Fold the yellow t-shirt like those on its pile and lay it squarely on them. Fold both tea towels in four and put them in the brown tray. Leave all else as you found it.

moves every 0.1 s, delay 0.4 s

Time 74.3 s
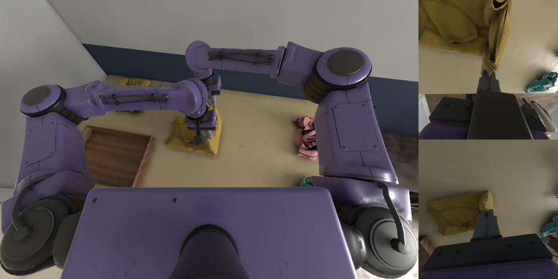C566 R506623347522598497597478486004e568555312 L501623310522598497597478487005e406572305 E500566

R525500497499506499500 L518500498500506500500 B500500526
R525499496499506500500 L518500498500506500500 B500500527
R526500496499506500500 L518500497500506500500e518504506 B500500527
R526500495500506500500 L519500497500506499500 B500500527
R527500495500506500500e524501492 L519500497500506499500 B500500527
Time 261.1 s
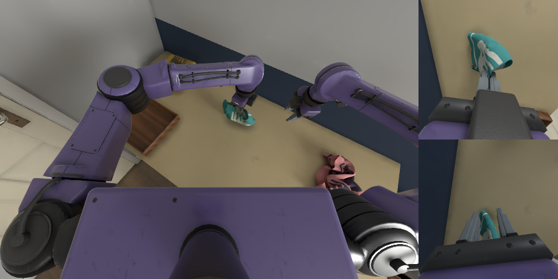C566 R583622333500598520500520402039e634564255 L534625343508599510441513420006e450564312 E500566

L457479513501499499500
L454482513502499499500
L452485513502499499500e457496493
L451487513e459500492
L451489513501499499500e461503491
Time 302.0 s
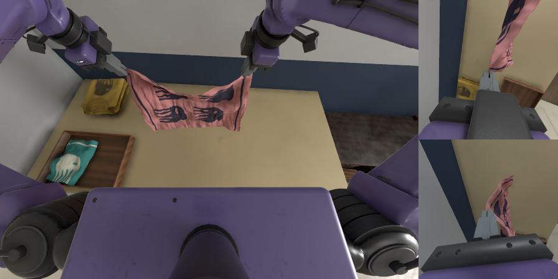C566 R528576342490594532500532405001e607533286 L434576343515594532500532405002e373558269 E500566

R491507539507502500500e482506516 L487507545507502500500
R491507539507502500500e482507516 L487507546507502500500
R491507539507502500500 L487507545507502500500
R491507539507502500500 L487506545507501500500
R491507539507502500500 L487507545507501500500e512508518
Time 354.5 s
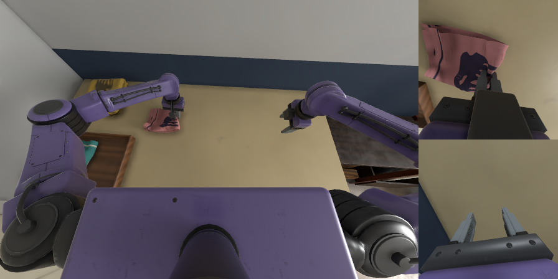C566 R581631327500598520497520402060e634568253 L457655354493600501600507493011e399579300 E500566

L484455501
L484454501500501499500
L484455500500502500500e490482491
L483456498e491484491
L482458497499506501500e491487491
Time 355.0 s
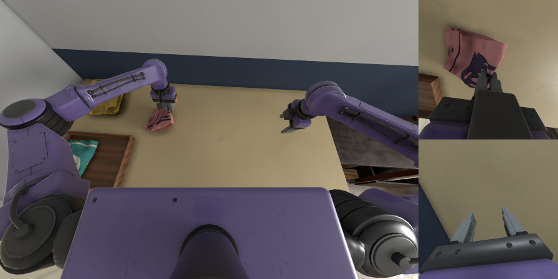C566 R581631327501598520497520402060e635568253 L451638355500600500600500493011e392572295 E500566

Re500499500 L480460496500511502500
L480462495500515503500
L478467493501517503500
L478468492500517503500
L476473491500517503500
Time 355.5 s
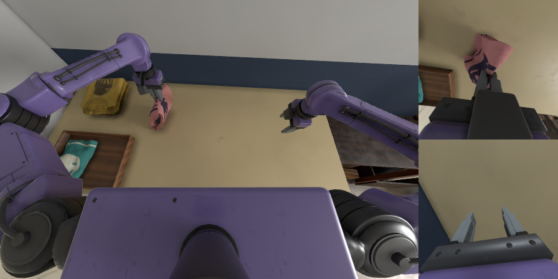C566 R581631328500598520497520402060e634567253 L443619354500600500599500488011e387565291 E500566

L476477490501517503500
L475481490502517503500
L475485490502518503500
L475488489502518503500
L475492489502518503500
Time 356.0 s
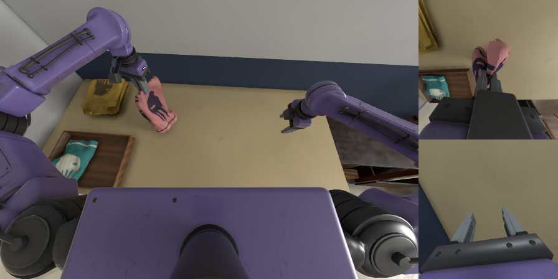C566 R581631328500598520497520402060e634568253 L435606351497600502594504466011e384562287 E500566

L474495489502517503500
L474498489502517502500
L473500488502517502500
L473502488502517502500
L473504487502518503500
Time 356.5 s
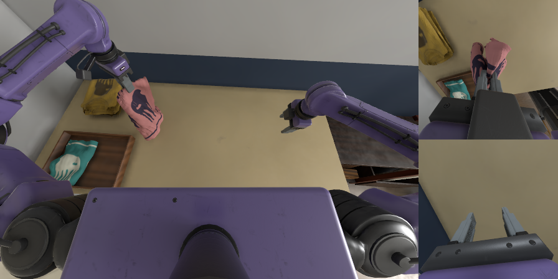C566 R581631327500598520497520402060e634568253 L424599347493600506582509443011e378561278 E500566

L473504487502518503500
L473505487502518503500
L472505486502517502500
L472505486503517502500
L472504486503517502500
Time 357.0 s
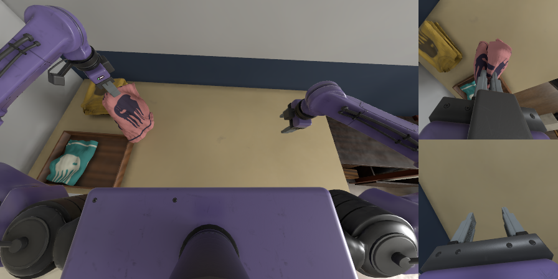C566 R581631327500598520497520402060e635568253 L412600341492599512562514423011e371564265 E500566

L472504486504517501500
L472504485504517501500
L472504485504517500500
L472503484504517501500
L472502485504517501500e500503465
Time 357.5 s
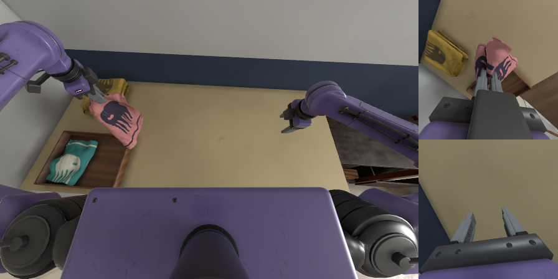C566 R581631327500598520497520402060e635568253 L400602335492598518539519410011e368567251 E500566

L472502485504517501500e501502466
L473502485503517501500e502502468
L476502486503515501500e502503473
L480501489503513501500e502502478
L485500492502510500500
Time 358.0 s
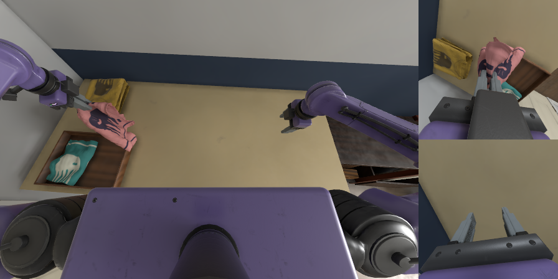C566 R581631328500598520497520402060e635568253 L389603329496597524518525405011e367569238 E500566

L489499494502507500500
L493500496
hold
hold
hold
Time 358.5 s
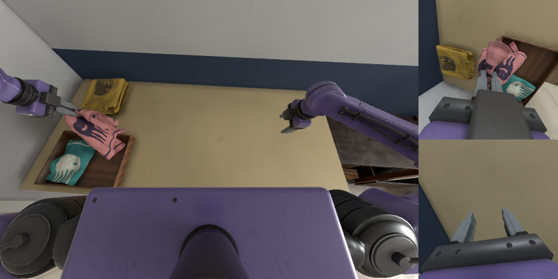C566 R581631328501598520497520402060e635568253 L378604324501596529495529404011e368569226 E500566

hold
hold
hold
hold
hold
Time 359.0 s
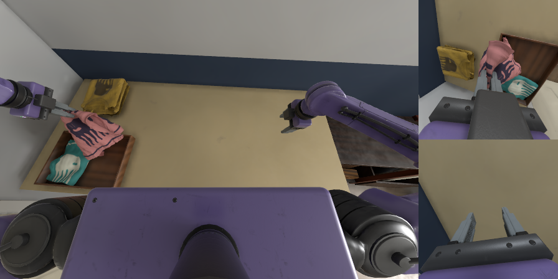C566 R581631328501598520497520402060e635568253 L377604323502595530493530405011e368570225 E500566

hold
hold
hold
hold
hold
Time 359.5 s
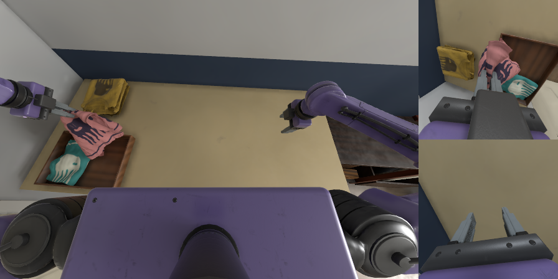C566 R581631327501598520497520402060e635568253 L377604323502595530493530405011e368570225 E500566

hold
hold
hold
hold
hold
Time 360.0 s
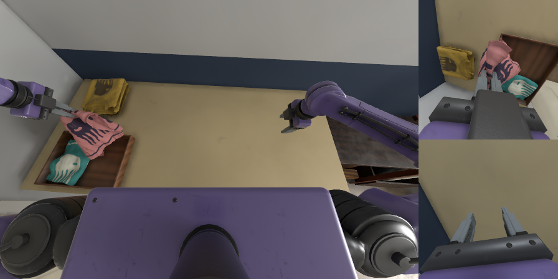C566 R581631327501598520497520402060e635568253 L377604323502595530493530405011e368570225 E500566

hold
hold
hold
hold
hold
L501500503500504500500
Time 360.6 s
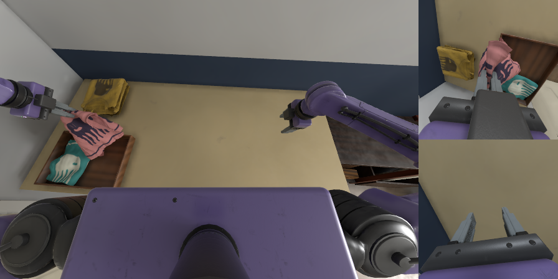C566 R581631327501598520497520402060e635568253 L377604323502595530494530405011e368570225 E500566

L502500506500507500500
L503499510500511500500
L503499512500513500500
L503499514500515500500
L503499514500515500500
L504499514501515500500
L504499514501515500500
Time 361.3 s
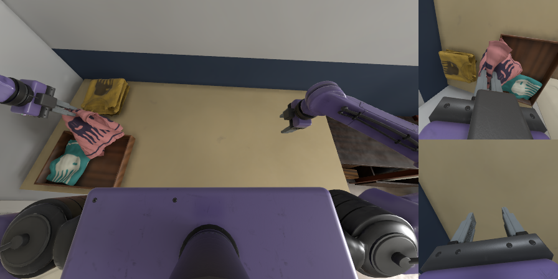C566 R581631328501598520497520402060e635568253 L378604326505596529483529406011e368570228 E500566

L504500514501515500500
L503500514500515500500
L503500514500515500500
L504499514500515500500
L504499514500515500500
